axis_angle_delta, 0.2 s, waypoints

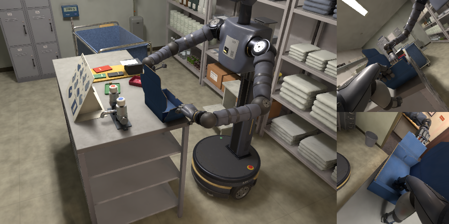R 575 -69 871, 1 -8 -100, -1 100 -8, 83, tips 15 -2 124, 21 96 125, 4 95 125, -13 96 121, -27 97 106. L 549 265 935, 6 -55 -83, -8 83 -56, 57, tips 15 -11 124, 21 -83 125, 4 -83 125, -13 -83 122, -27 -85 109. Base. Camera 1153 1306 1748, -36 -75 -55, -91 42 2

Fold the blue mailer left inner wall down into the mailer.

right position: 0.0 -0.1 -0.9; rotation: -0.95 0.30 0.01 1.5; gripper: 8.7; thumb: 0.0 0.0 0.0; index: 0.0 0.0 0.0; middle: -0.2 1.0 0.1; ring: 0.0 0.0 0.0; little: 0.0 0.0 0.0
left position: 0.5 -3.5 1.6; rotation: -0.99 -0.12 0.01 2.7; thumb: 0.0 0.0 0.0; index: 0.0 0.0 0.0; middle: 0.0 0.1 0.0; little: 0.0 0.0 0.0
base: 0.0 0.0 0.0
